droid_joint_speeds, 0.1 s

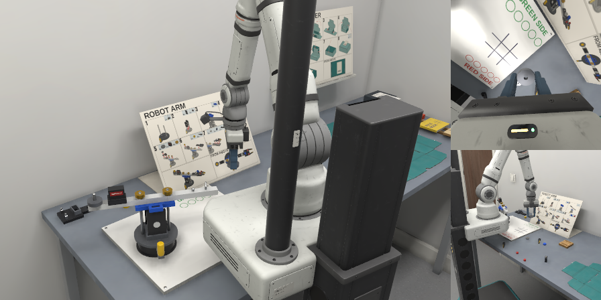R joints 3 24 140 -2 16 -66, 395 -23 153, 0 -1 -100, 90 -44 1, 37. Torso joints 582. Base. Camera -669 625 827, 77 -45 -45, -49 -87 2

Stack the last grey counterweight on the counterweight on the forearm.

[-0.74, -0.23, 0.01, 0.01, 0.22, 0.78, 1.00, 0.000, 0.000, 0.000, 0.00]
